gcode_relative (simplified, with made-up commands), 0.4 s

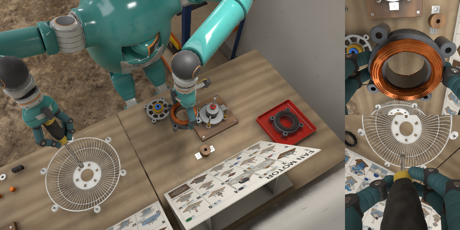R 439 -371 260, 35 0 -94, -52 83 -19, 15, tips 0 -17 145, 12 15 146, -12 16 146. L 500 -2 203, 0 -1 -100, 100 -8 0, 82, tips 0 56 145, 12 -44 144, -12 -43 145. Base. Camera 845 -201 930, -43 19 -88, 46 89 -3

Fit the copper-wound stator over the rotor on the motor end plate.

T1 G91 G1 X0.0 Y0.0 Z0.0 A0.0 B0.0 C0.0 S0.5
T2 G91 G1 X0.0 Y0.0 Z0.0 A0.0 B0.0 C0.0 S67.0
M100 (base) 0.0 1.0 4.3
